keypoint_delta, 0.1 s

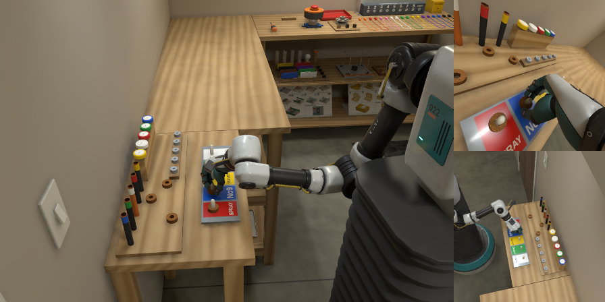R -60 748 878, -11 99 -1, -59 -6 80, 25, tips 15 28 125, 24 68 125, 7 67 125, -10 41 61, -21 40 55. Base. Camera 784, -1 57 82, 100 3 0

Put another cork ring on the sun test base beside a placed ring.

R500507500490499512508501488t500505499i500498500m500497499r500500500l500500500 B500500500
